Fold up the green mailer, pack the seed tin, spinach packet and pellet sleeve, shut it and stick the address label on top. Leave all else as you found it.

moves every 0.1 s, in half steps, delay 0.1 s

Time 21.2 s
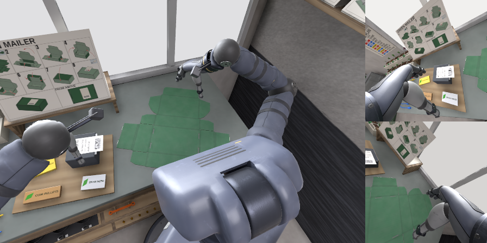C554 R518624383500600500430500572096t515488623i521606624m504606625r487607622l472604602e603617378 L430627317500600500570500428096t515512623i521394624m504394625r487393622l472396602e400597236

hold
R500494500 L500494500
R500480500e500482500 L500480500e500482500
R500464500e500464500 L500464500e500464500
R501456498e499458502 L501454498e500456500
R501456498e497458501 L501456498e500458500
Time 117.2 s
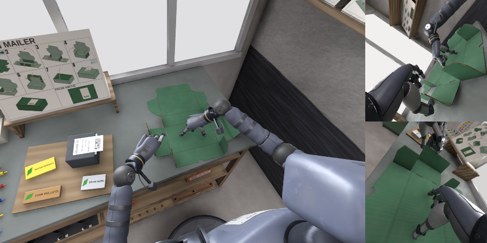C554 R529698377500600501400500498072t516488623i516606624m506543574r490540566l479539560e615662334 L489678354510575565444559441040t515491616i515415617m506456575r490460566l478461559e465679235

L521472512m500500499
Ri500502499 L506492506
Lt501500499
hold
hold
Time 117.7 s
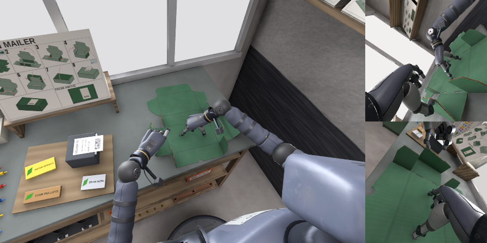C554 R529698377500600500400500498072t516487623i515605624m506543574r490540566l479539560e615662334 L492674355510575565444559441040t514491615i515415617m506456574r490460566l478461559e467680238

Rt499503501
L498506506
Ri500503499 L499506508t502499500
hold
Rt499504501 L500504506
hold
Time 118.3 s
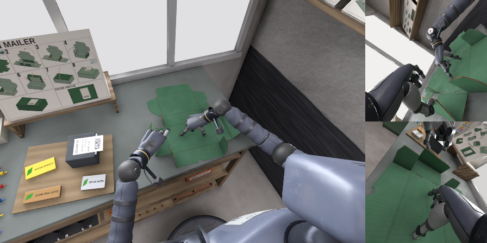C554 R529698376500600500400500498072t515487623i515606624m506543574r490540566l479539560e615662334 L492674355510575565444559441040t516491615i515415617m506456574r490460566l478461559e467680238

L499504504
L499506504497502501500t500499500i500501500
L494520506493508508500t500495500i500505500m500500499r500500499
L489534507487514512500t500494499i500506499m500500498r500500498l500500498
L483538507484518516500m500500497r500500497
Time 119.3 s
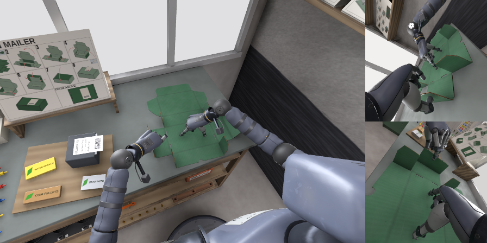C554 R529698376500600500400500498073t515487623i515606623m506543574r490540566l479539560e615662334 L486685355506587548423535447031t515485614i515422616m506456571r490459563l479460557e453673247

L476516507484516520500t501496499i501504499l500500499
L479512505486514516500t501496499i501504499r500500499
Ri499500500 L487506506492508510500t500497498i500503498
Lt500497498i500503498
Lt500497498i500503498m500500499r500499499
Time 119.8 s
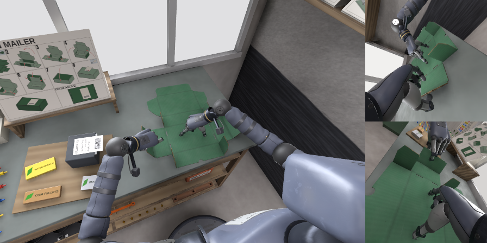C554 R529698376500600500400500498073t515487623i515606623m506543574r490540566l479539560e615662334 L480689355497593537412515455023t516480612i516427614m506456569r490459562l479460556e447667255

Lt500496498i500503498m500500498r500499498l500500499
Rt499505500 Lt500496498i500503498
Ri500499500 Lt501491494i502509491
Lt502489492i502509492
Rt499505501 L499504504t502486492i502511493l500499499
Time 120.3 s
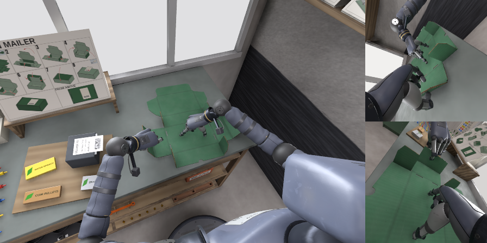C554 R529698376500600500400500497073t515487622i515607623m506543574r490540566l479539560e615662334 L480688355497593537412515455014t516474609i517433609m507456567r490458560l478460555e447667255

Ri500498501 Lt502490495i501506498
Lt502491497i501505500
Ri500497501 Lt502490496i501505500m500500499r499500499
Lt502488495i501506499
Lt502485493i501507498
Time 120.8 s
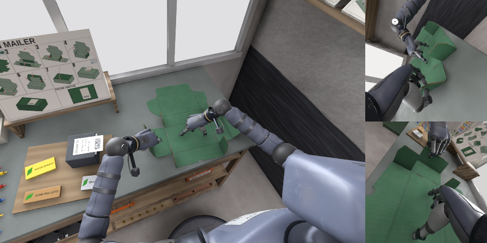C554 R529698376500600500400500497073t515487622i515607623m506543574r490540566l479539560e615662334 L480689355497593537412515455001t517466605i520446603m506455567r490458559l478459554e447667255

Lt503484493i501507498l501500499
Ri500497501 Lt503483492i501506499r500499499
Rt499506501 Lt503482491i501505498
Ri500496501 Li500505497
L502500505t503482489i500506496r500500499
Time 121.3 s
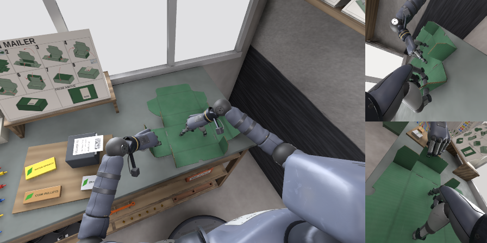C554 R529698376500600500400500498073t515487622i515607623m506543574r490540566l479539560e615662334 L480689355497593537412515455000t517464607i521450604m506454567r490458558l479459553e447667255

L502488505497500501500t503481488i502508495m500501498l500500499
Rt499506502i501494502 L506476506497500503500t503481487i502508494
Ri501492503 L515464512495500509500t503480487i502509494r500499499
Ri501491503 L523458512493500514500i502510493m500501499
Rt498506501i500490503 L533456516491498520500i502511492m500501499e508488560
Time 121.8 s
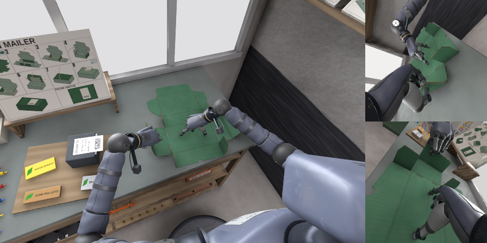C554 R529698377500600500400500498074t515486622i515607623m506543574r490540566l479539560e615662334 L482684356494594535411511455000t517463606i520449604m506455565r490458557l478459552e446665259

Ri500489503 L542460519488498523500t504477485i503515490r500500499l500499499
Ri501488503 L550464522487500525500
Ri501487503 L555472524488500523500
Ri501485504 L559482525488498521500i503516488m500500499
L560490523489498519500
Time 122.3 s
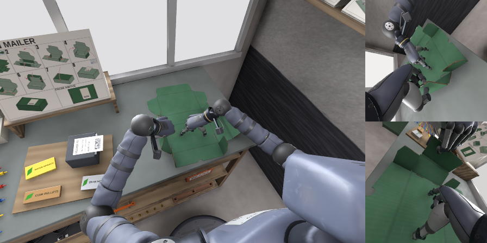C554 R528698377500600500400500498073t515487622i515606623m506543574r490540566l479539560e615662334 L495673359472593524412485455000t516462607i520448606m506455564r490457556l478458551e453660283

L555498524491500518500
L551504522492500516500
Ri502486503 L540508518493500513500
L526510516495500507500
L511508510497498503500
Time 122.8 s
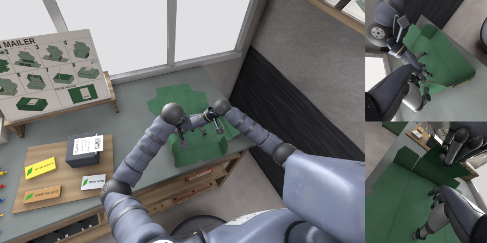C554 R528697377500600500400500498073t515486622i515605624m506543574r490540566l479539560e615662334 L508672363457589517416468457000t516463608i520448606m506455563r490457556l478458551e462657296

hold
Ri502486504
hold
Li504517486r500499499
hold
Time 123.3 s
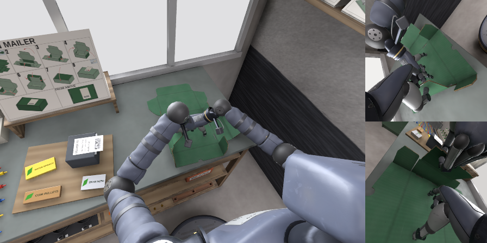C554 R528697377500600500400500498073t515486622i515605624m506543574r490540566l479539560e615662334 L509672363456588516416467457000t516463608i520448606m506455563r490457556l478458551e463657296

hold
Rt499506501
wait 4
Rt499506502
hold
Rt499507502
Rt499506501i502487503
hold
hold
Rt499506501
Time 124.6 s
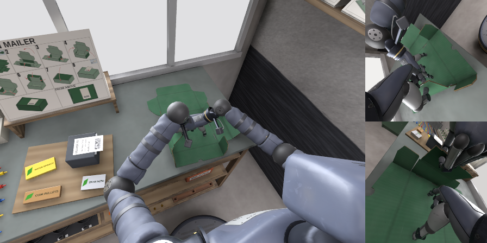C554 R528697377500600500400500498073t515486622i515605624m506543574r490540566l479539560e615662334 L509672363456588516416467457000t516463608i520448606m506455563r490457556l478458551e463657296

hold
hold
hold
hold
hold
hold
hold
hold
Lt505478485i504517485
hold
hold
hold
Rt498506501
hold
hold
hold
hold
hold
hold
hold
hold
hold
hold
hold
Lt505478486i504518484
Ri502486503
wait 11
L474502501504500489500
L448498497511502476500
Ri502486504 L431502492515500469500
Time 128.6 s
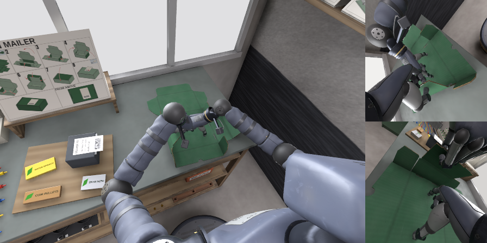C554 R528697377500600500400500498073t515487622i515605623m506543574r490540566l479539560e615662334 L506671363461590519414472457000t516463608i520448606m506455563r490457556l478458551e461657295

L421510489516500466500e447528403
L424518488516500467500t504479487i504517483
L431526491512498472500t503483491i503514488
L456520497507498486500t501494498i501505497
Ri503487503 Lt500501500i500499501
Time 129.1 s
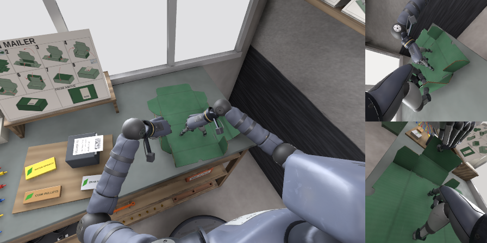C554 R528697377500600501400500498072t515487622i515605624m506543574r490540566l479539560e615662334 L489674358487594532411503455000t516463608i520449605m506455563r490457556l478458551e448663269

L495504507t500502500i500498501
Lt500504500i500496501
Lt500505500i500495500
Lt500510501i498488501m500501505r500502504l501502502
Lt500507500i497489501m500502507r500501503l500501503
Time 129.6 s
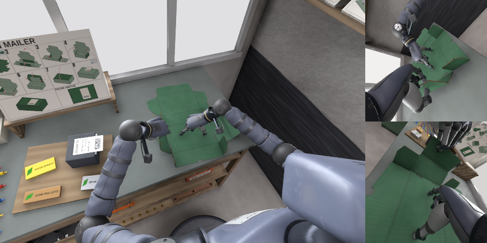C554 R528697377499600500400499498073t515487622i516605624m506543574r490540566l479539560e615662334 L488674359487594532411503455003t517468608i520444606m506455563r490457556l478458551e448663269

Li498492502m500502508r500502507l501502506
Ri502487503 Lt501501498i499496501m500500506r500501504l500501504
L499498504t500503499i499495501m500499504
L499468504t500504499i499495500m500499504r500500502l500500502
R505520498t498509502i502483504 L504440506497500497500
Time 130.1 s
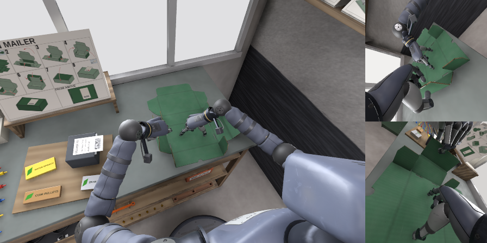C554 R528697377499600500400499498073t515487622i516605624m506543574r490540566l479539560e615662334 L488671359487594532411503455017t517476607i517431608m506457573r490459563l478461557e447662270

R510480501t497506501i501486503 L529450519492498493500t498508501i499492500m500500501r500500502
R521434507501500498500t498509502i501483504 L556474533485494488500t500504500i500496500r500500502l501500501
R545412516506504506500t500501502i499497501 L568482537483494488500t499510505i499489506
R573422515508508513500t502503502i499504500 L568484535483494488500t500505504i500497500r500501501l500500501
R591438517510510520500i498507498 L569492533482494490500t499508507i499490510r500501501
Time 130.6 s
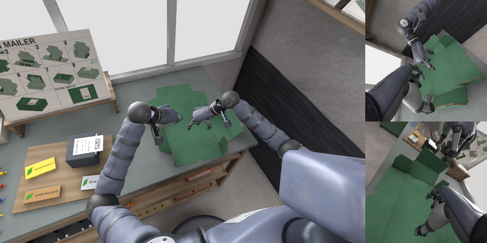C554 R538682380495600504400495502060t514493625i516592627m506543574r490540566l479539560e625659336 L502663366495598519413506450032t516486610i516420611m506457574r490459565l479461559e455659287

R602452519511512523500i499503498 L568506535482494491500t499504505i499494508
R607460521511514523500t500506499 L563528533485496495500t500508510i499487514
R607466521513512524500i500495499 L556544528486498497500t500507508i500495505
R608484517516504527500t500507498e582508431 L547556523487500500500t500510508i500495505
R611506516519498530500t501508492i500493495 L540562518489500500500t500504504i500501501
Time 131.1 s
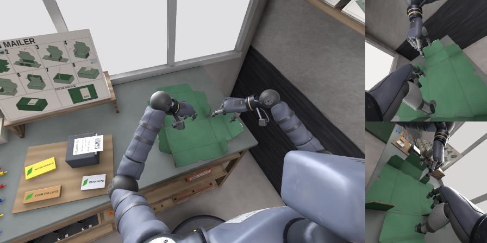C554 R564671385476596516404474509052t515501624i515592625m506543574r490540566l479539560e646659326 L518670373499600505415502447048t515495621i515409624m506457574r490460566l478461559e465658297

R610530513521492531500t501511486i500494493 L531568515493500502500t502509502i500492501
R602552511522486529500t500507489i500492487 L522574510496500501500t501512499i501487498
R566580506518484521500t500506493i500492491 L509578503497500501500t499512498
R527596501513486511500t500508498i501491497m500500499r500501499l500500499 L502572501i500494499
R507566498505492504500t500504495i500499496m500500501r500501500l501500500 L497544501
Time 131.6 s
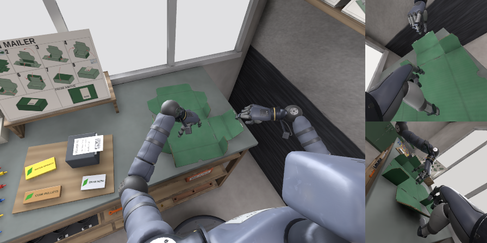C554 R587687389450582529414450491031t516515611i515578613m506543574r490540566l479539560e656666306 L524691376498600498415497447070t515511623i515394623m506457574r490460566l478461559e473663297

R501524498t501502495i501499495m500500501 L497514501
Rm500500501r500500501
Rt500502499i500496497m500500499
Rt500511498i501489496m500500497r500500498l500500498
Rt499500500i500499500m500500499r499500500l499500500
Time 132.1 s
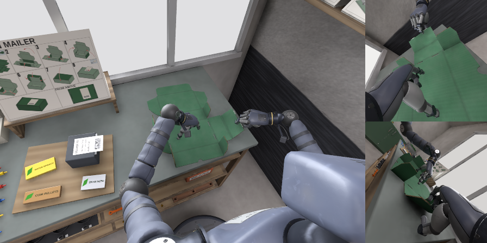C554 R588690388449581528414450490023t516520606i517573607m506543574r490540566l479539559e655667306 L524693376498600499415498447071t515512623i515395624m506457574r490460566l478461559e473663296

Rt500497500i499503501m500500501 L501498498
Ri499506502r500500501l500500501 L499496496
hold
hold
hold
hold
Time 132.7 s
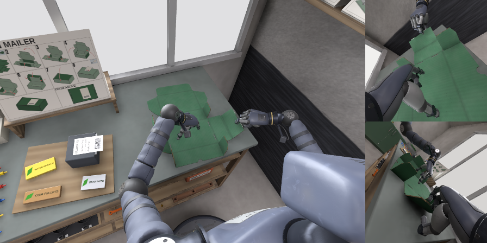C554 R588690388449582528414450491027t516517606i516576608m506543574r490540566l479539560e655667306 L524693376498600499415498447071t515512623i515395624m506457574r490460566l478461559e473664296

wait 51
R487498495t500502500i500499500 L501510498
R475494491i500497499m500500499 L501520498
R472494488t500502500i500497500m500500499 L498524499
R474494489t501503499i501496499l500500499 L498522499
R483496494t501511498i502490497m500500497r500500498l500500498 L500524500500502500500
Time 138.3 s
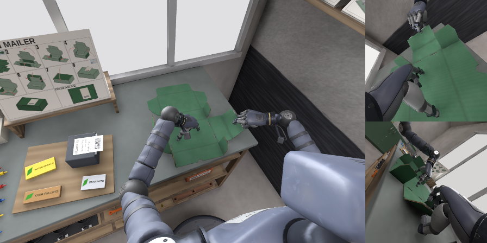C554 R583689386449582528414450491024t516519606i516573607m506544574r490540566l479539560e654668305 L524697376498600499415498447071t515512623i515395624m506457574r490460566l478461559e473665295

Rt501503500i501495500m500500501r500500501l501500500 L500528500
Rt500501501i500496501r500500501l500500501 L499530497497500501500i501500500
Rt501500501i500497502
Ri500496501 Lt501499501
Rt500504500i500495500
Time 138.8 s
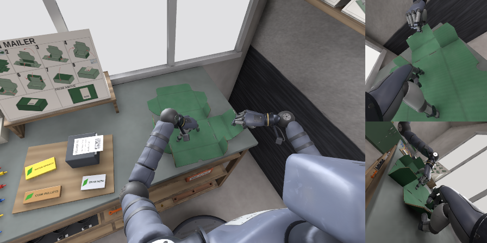C554 R581688386449581528414450490014t517525606i518565608m506543574r490540566l478539560e654668305 L524698376500600501415500448072t514513622i514395624m506457574r490460566l478461559e474665294

Rt500505500i500495500
Ri501495500
Rt500504500i500495500 Li502498499
Rt500503500i500495500 Lt501498500
Rt500503500i500495500 Lt502497500
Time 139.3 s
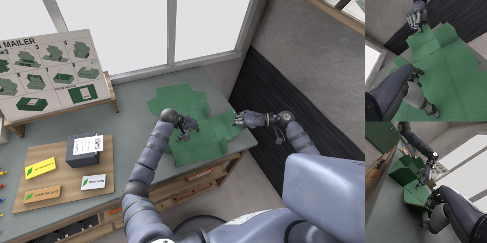C554 R581688386449581528414450490005t517531607i518558608m506543574r490540566l478539560e654668305 L524698376500600501415500448072t515513623i514396624m506457574r490460566l478461559e474665294

Rt500504500i500495500 Li503497499
Rt500504500i501495500 Lt502497501
Rt500501499i500498499 Lt502496501i502497499
Rt501506496i501494495m500500498r500500498l501500498 Lt502495501i502497499
R497500503501500498500t502513492i503489491m500500497r500500497l501500497 Lt502494502
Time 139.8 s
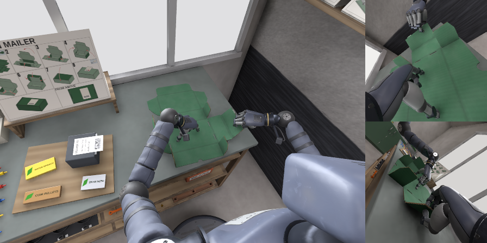C554 R581688386449581528414450490000t517534607i519552608m506543574r490540566l478539560e654668305 L524698376500600501415500448072t515513622i515395624m506457574r490460566l478461559e473665294

R489488500502500484500t503520487i504484487m500500497 Lt502493502i502497499
R480472497502500469500t503519488m500500497r500500497l501500497 Lt501494502
R468460495504500459500t503521487i504483488m500500497r500500497 Lt501495501
R460456492503500455500m500500497l500500498
R453456490503502455500m500500497r500500497l500500498 Li501497499
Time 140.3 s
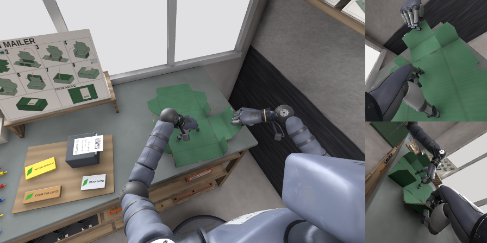C554 R577682384471591531404474488000t517536606i520550606m506545571r491540562l479539555e656660315 L524698376499600500415500448072t515513622i516394624m506457574r490460566l478461559e473665295

R447460488503502455500l500500498
R441466488504500459500 Li501498499
R439474487504500465500m500500497r499501497l500501498
R439482487502502469500
R439490487501502473500
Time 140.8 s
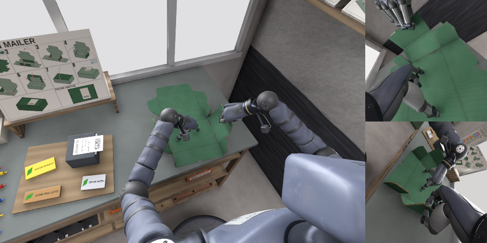C554 R563672380508593536402513488000t517535607i520549607m506547569r490541558l479540553e642654333 L524698376499600500415499448072t515512622i515394624m506457574r490460566l478461559e473665295

R441498488502502477500i504484486m500500498r500501499l500501499 Li501498499
R447504488500502483500
R460508492500500487500 Li501498499
R478508496500500494500t504522485m500499499r500501499l500501499
R509502505497500508500
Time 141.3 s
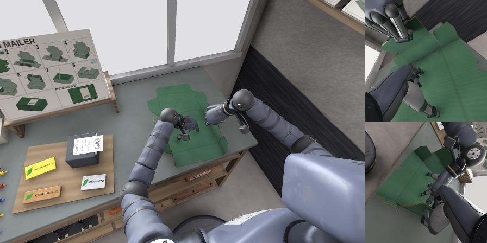C554 R551672376525589538406532489000t517535607i520549607m506549567r490542557l478541551e627652340 L524698376499600500415499448072t515512622i515394624m506457574r490460566l478461559e473665295

R538500513495500521500
R561502519494502534500 Li501497499
R572508523495502538500e590522438 Li501497498
R574518524496500535500 Lt500495501
R564522523498500529500t503517490i503487490m500499499r500501500 Li501497498
